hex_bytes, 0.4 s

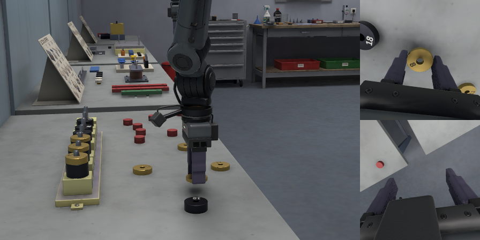R -1 143 2086, 0 100 0, 20 0 98, 94. L 32 375 1101, 0 100 0, -14 0 99, 47. Base. Camera 415, 0 22 97, 100 1 0

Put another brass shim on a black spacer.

800800800800800800000B25AEA6608008008009B8800800800
